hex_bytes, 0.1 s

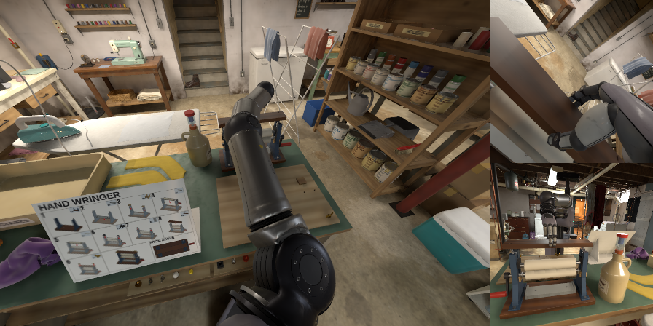R 36 415 709, -2 100 7, -21 -8 97, 53, tips 12 7 104, 20 72 105, 5 72 105, -8 36 47. Base. Head -56 46. Camera 681, 0 72 70, 100 0 0

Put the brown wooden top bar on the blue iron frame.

7FF7FC82E800800800883800800800800800800800800800800800800800800800800800
